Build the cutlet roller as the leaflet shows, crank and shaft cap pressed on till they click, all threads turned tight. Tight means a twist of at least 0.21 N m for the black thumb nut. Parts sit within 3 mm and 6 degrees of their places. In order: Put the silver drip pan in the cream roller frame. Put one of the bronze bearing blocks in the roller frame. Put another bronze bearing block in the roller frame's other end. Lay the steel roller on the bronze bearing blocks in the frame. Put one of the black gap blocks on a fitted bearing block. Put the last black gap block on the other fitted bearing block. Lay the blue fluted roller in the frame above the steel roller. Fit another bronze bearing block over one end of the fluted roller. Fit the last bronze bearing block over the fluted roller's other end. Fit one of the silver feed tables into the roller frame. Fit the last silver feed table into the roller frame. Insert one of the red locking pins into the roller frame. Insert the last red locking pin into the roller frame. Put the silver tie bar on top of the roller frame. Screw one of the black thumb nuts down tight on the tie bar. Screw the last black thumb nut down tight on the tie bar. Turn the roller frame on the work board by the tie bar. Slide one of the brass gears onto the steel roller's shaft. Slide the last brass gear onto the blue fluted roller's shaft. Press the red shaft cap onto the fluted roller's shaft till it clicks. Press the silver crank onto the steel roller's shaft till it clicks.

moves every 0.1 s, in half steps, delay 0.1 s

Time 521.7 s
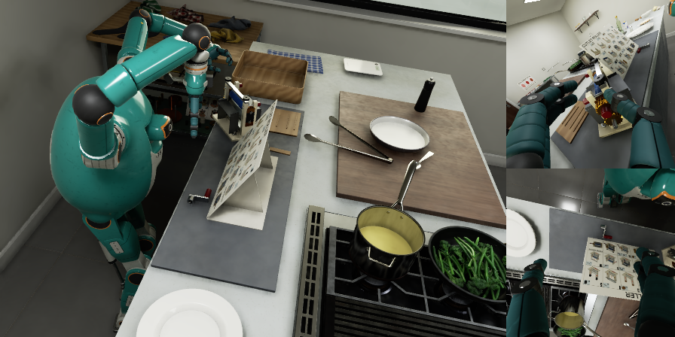C538 R476665514500600501492499600126t500425646i512574647m488574647e422634470 L488708693551512415430563467038t500528646i512473647m488473646e397675711

L497506439550512457500
L496508437550516457500
L496510437549518459500e474506497
L497510439549520459500e480504497
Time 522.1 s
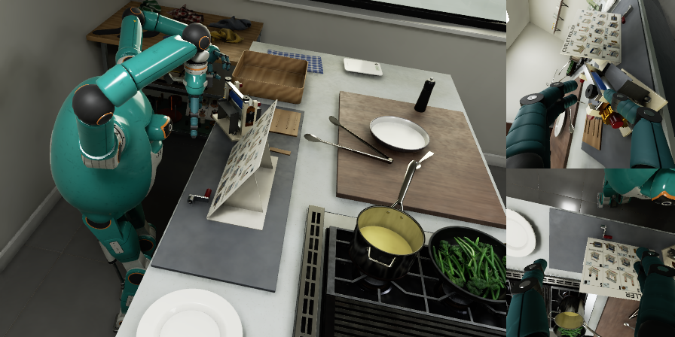C538 R476665514500600501492499600126t500425646i512574647m488574647e422634470 L488710680549528418454589502039t500528646i512473647m488473646e390674710

L497510439548522458500e486500497
L496510437549526460500
L496508435549528460500
L498510437546530462500
